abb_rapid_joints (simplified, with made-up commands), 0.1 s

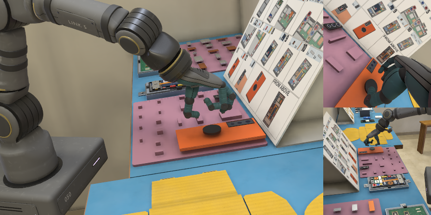R joints 2 10 -9 98 31 42 -48, 538 -15 51, 1 1 -100, 94 35 2, 25, tips 14 13 91, 14 65 91, 5 36 62. Torso joints 367. Base. Camera 667 -633 352, -32 86 -39, 95 28 -14
MoveAbsJ [1.9,10.3,-8.9,97.7,30.6,42.4,-47.8], v10, fine, tool0;
g_MoveTo 24.5;
Set_thumb [13.8,13.4,90.9];
Set_index [13.5,64.8,90.9];
Set_middle [5.2,36.2,62.2];
Set_torso [366.9];
Set_base [0.0,0.0,0.0];

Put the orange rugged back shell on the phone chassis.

MoveAbsJ [3.2,12.0,-9.3,96.3,31.5,43.0,-49.8], v150, fine, tool0;
g_MoveTo 24.4;
Set_thumb [13.5,13.2,90.7];
Set_index [13.6,64.9,90.9];
Set_middle [5.1,36.3,61.5];
Set_base [0.2,0.2,0.0];
